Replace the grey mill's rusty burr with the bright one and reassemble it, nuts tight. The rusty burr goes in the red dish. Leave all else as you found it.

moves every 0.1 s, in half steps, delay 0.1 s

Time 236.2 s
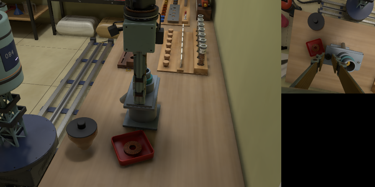C535 R504622425500600500501500600034e426468480

R500500500500414500500
R500500500500416500500
R500500500500416500500
R500500500500416500500
R500500500500414500500
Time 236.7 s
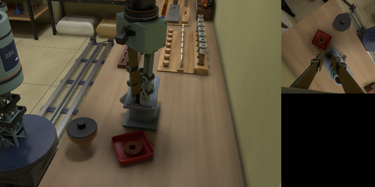C535 R504622425500600500431500572034e427468480

R500500500500414500500
R500500500500416500500
R500500500500416500500
R500500500500416500500
R500500500500414500500
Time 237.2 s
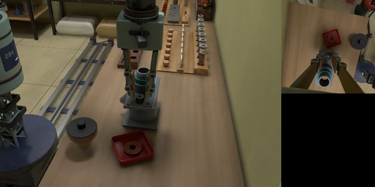C535 R504622425500600500400500503034e427468480

R500498500500414500500
R500500500500414500500
R500500500500422500466
R500502500500450500500
R500502500500480500500
